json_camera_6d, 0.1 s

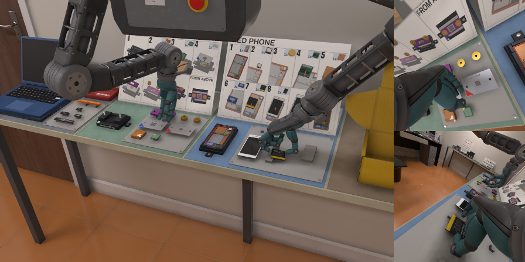R 251 71 1219, -1 90 43, -98 -10 19, 29, tips 16 16 107, 16 78 107, 6 43 74, -10 40 66. L -106 -46 1372, -19 98 -7, -11 -9 -99, 15, tips 15 -32 124, 21 -62 126, 4 -62 125, -12 -63 122. Camera 743, -7 -84 -54
{"right": {"position": [0.251, 0.071, 1.219], "rotation": [-0.217, 0.420, -0.881, -0.976, -0.104, 0.191], "gripper": 0.029, "thumb": [0.016, 0.016, 0.107], "index": [0.016, 0.078, 0.107], "middle": [0.006, 0.043, 0.074], "ring": [-0.010, 0.040, 0.066]}, "left": {"position": [-0.106, -0.046, 1.372], "rotation": [0.976, 0.179, -0.122, -0.106, -0.094, -0.990], "gripper": 0.015, "thumb": [0.015, -0.032, 0.124], "index": [0.021, -0.062, 0.126], "middle": [0.004, -0.062, 0.125], "ring": [-0.012, -0.063, 0.122]}}

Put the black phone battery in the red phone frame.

{"right": {"position": [0.251, 0.076, 1.223], "rotation": [-0.217, 0.428, -0.877, -0.976, -0.107, 0.189], "gripper": 0.030, "thumb": [0.016, 0.016, 0.107], "index": [0.016, 0.078, 0.107], "middle": [0.006, 0.044, 0.073], "ring": [-0.010, 0.040, 0.066]}, "left": {"position": [-0.106, -0.046, 1.373], "rotation": [0.976, 0.179, -0.122, -0.106, -0.093, -0.990], "gripper": 0.015, "thumb": [0.015, -0.031, 0.124], "index": [0.021, -0.062, 0.125], "middle": [0.004, -0.062, 0.125], "ring": [-0.013, -0.062, 0.122]}}
